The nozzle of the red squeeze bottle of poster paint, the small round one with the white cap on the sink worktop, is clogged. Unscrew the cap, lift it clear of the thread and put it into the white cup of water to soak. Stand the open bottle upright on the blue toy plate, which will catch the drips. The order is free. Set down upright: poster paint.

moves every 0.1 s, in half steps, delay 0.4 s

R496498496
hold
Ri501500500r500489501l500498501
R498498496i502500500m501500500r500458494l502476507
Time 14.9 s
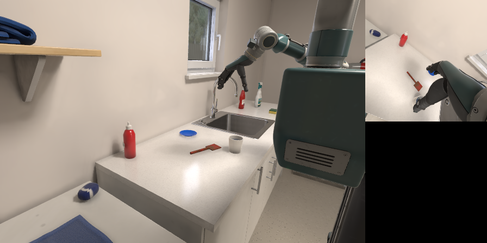C516 R555523467499600500419499559096t515488623i521606624m504606625r487607622l472604602e653500465

Rm502500500r502436467l506446496
Rm502500500r503448447l507438468
Ri501500500r502475456l504461454
Rl502488462
hold
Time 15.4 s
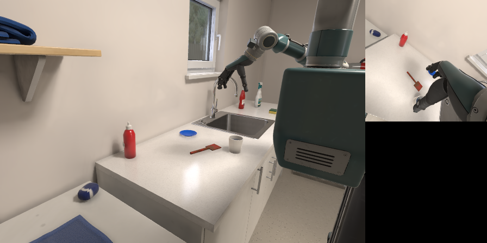C516 R555523467499600500419500559096t515488623i522605624m504606625r487579621l473590608e653500465

Rr500501495l501500494
R496492498r500500498l500500498
R496478498r500500498e500484500
R498462496r500500498e500470500
R499454494r500500498e500462502
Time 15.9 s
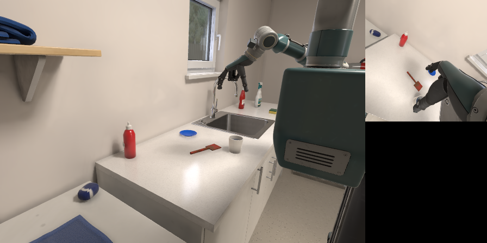C516 R555523467499600500419499559096t515488623i524605624m506606625r490539571l479539561e653500465

R496460496e500466504
R496472496r500501499
hold
hold
R498498498
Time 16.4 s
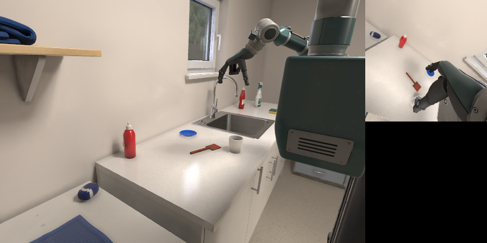C516 R555516467499600500419500559096t515488623i524605624m506606625r490539567l478539560e653494465

hold
hold
R496498496
R492498497498500502500
R486500499494500505500
R478504502487500511500e495520508
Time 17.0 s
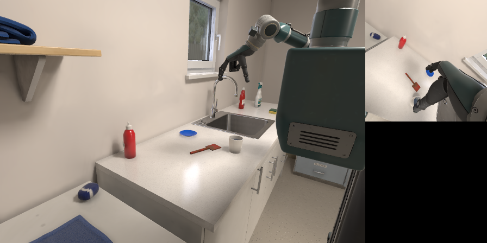C516 R555514467499600500419499559096t515488623i524605624m506606625r490540566l478539560e653491465

R468506503483500515500e491524511
R457506506476502518500
R447508510472502522500
R439510513468502527500e485536517
R430514516463504529500
R422516520461506531500
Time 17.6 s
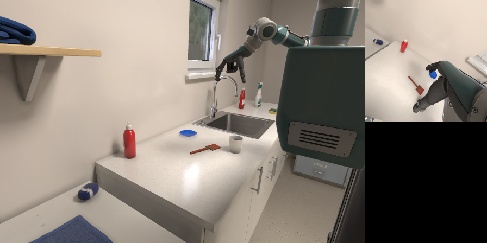C516 R551514468492599491419499559096t515488623i524605624m506606625r490540566l478539560e652494467

R416520521459506531500e468542523
R410524523457508531500e464542523
R406530524455510530500e456538522
R400538526457512531500e450536522
R398546526458514527500e444538521
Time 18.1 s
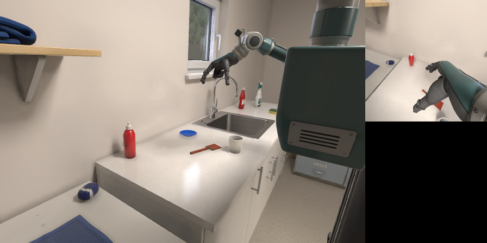C516 R534518471470588462421499561096t515488623i524605624m506606625r490540566l478539560e645506473

R396554521460516523500e434536521
R394562519464518521500e430534518
R394568515468518517500e426532516
R399572510473518514500e425524514
R405574506477518512500e421516511
